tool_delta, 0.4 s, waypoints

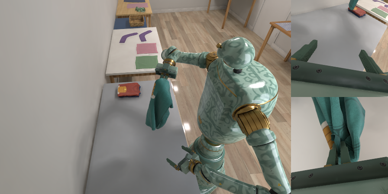R 57 571 658, -36 36 -86, 93 3 -38, 7. L 143 915 462, -56 43 71, 79 -1 62, 110. Base. Camera 1135, -2 70 71, 100 4 0

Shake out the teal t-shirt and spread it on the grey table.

R431496486507480504500 L501500499501499499500 B500500500
